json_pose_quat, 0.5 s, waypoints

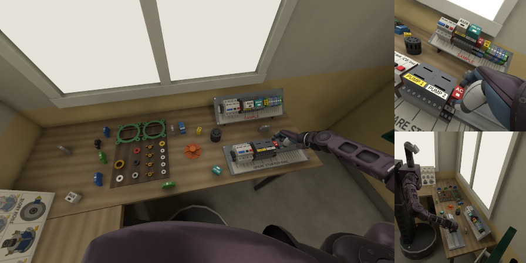R 478 -334 79, -9 32 -94, 97 25 0, 14, tips 13 19 104, 13 54 105, 6 38 53, -9 35 47, -18 36 43. Base. Camera 122 3 665, 56 5 -83, 8 -100 0
{"arm": {"position": [0.478, -0.334, 0.079], "rotation": [0.135, -0.602, -0.780, -0.103], "gripper": 0.014, "thumb": [0.013, 0.019, 0.104], "index": [0.013, 0.054, 0.105], "middle": [0.006, 0.038, 0.053], "ring": [-0.009, 0.035, 0.047], "little": [-0.018, 0.036, 0.043]}, "base": [0.000, 0.000, 0.000]}

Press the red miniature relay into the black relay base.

{"arm": {"position": [0.477, -0.335, 0.071], "rotation": [0.133, -0.602, -0.781, -0.100], "gripper": 0.000, "thumb": [0.014, 0.032, 0.101], "index": [0.015, 0.042, 0.102]}}
